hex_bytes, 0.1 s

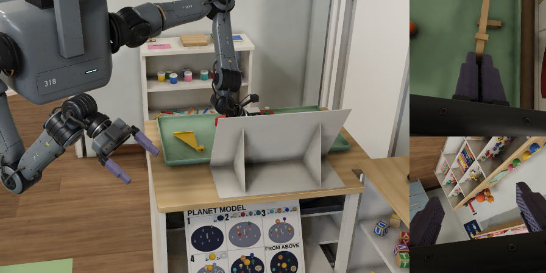R -158 701 1133, 75 54 -38, 61 -32 72, 94. L 201 930 1700, 67 73 16, 11 12 -99, 8. Base. Camera 1746, 0 48 88, 100 0 0

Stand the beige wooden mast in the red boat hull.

8008008008008008000007F276178B88077994EFF5800800800
